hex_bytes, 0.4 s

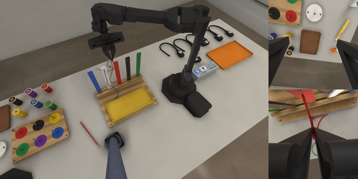R -111 443 430, 9 99 -13, -95 5 -31, 2. L -646 330 59, 0 100 -3, -83 -2 -56, 66. Camera 651, 0 87 50, 100 0 0

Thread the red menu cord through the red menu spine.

7FF8038137F77F87F4F9D800800800800800800000
